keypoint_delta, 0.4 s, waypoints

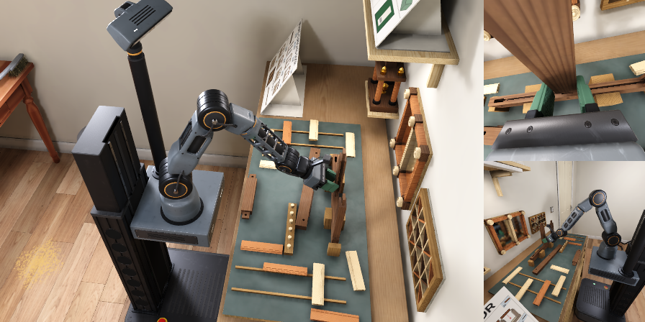R 282 1179 1030, 86 49 -13, -14 0 -99, 39. Base. Camera 1322, -2 72 70, 100 3 0

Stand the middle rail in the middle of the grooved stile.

R501507500498502491501502508 B500500500
